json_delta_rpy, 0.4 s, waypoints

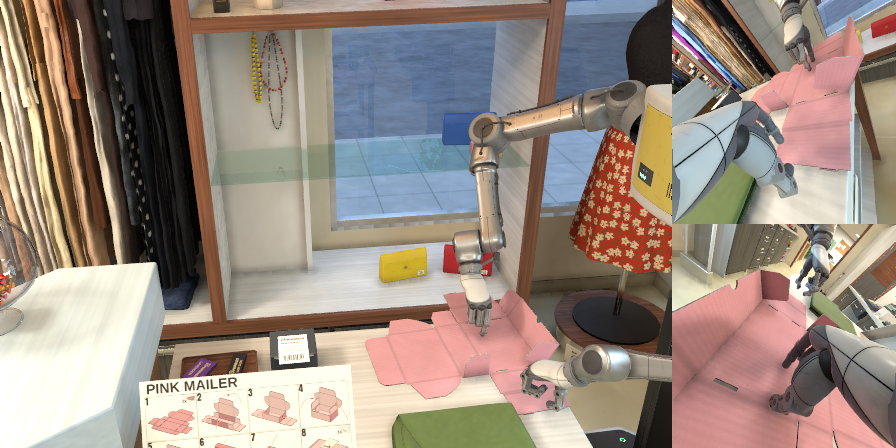R 482 -136 17, 0 2 -100, 4 100 2, 29, tips 13 19 134, 16 81 134, 7 47 78, -11 44 70. L 449 199 36, 8 -10 -99, -61 78 -13, 20, tips 15 -25 122, 18 -76 123, 7 -47 80, -11 -43 71. Base. Camera 1058 1336 1118, -11 -89 -45, -99 13 -3

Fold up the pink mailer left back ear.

{"right": {"position": {"x": -2.4, "y": 0.9, "z": -14.5}, "rotation": {"roll": -0.1, "pitch": 0.3, "yaw": 0.4}, "grip": 0.14, "thumb": {"thumb_x": 0.7, "thumb_y": 7.9, "thumb_z": -0.7}, "index": {"index_x": -0.1, "index_y": 6.4, "index_z": 1.3}, "middle": {"middle_x": 0.0, "middle_y": 0.0, "middle_z": -0.2}, "ring": {"ring_x": 0.0, "ring_y": 0.0, "ring_z": -0.3}}, "left": {"position": {"x": 0.2, "y": -8.2, "z": -33.0}, "rotation": {"roll": 0.0, "pitch": 0.2, "yaw": 0.0}, "thumb": {"thumb_x": -0.3, "thumb_y": 0.6, "thumb_z": 0.0}, "index": {"index_x": -0.5, "index_y": -0.1, "index_z": 0.7}, "middle": {"middle_x": 0.0, "middle_y": 0.0, "middle_z": -0.6}, "ring": {"ring_x": 0.0, "ring_y": 0.0, "ring_z": -0.7}}, "base": {"forward": 0.0, "left": 0.0, "turn_left": -0.1}}
